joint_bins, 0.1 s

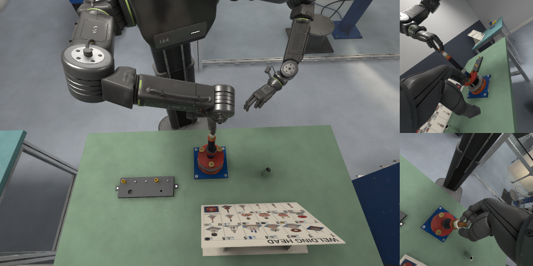R joints 102 16 -112 92 119 -71 -92, 455 -14 340, 32 -13 -94, -87 36 -35, 9, tips 12 28 104, 21 53 106, 6 47 104, -9 36 47, -19 35 43. L joints 14 78 -56 111 142 -32 -103, 343 227 201, 10 -37 -93, -24 89 -38, 59, tips 13 -4 104, 20 -75 105, 5 -75 105, -8 -34 56, -18 -33 50. Torso joints 858. Base. Camera 741 -161 936, -44 15 -89, 37 93 -2

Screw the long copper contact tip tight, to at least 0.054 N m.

132 126 123 129 131 131 119 8 128 130 129 128 126 129 127 126 129 128 128 128 128 128 128 128 128 128 128 128 128 128 185 128 128 128 128 128 128 128 128 128 128 128 128 128 128 128 128 128 128 128
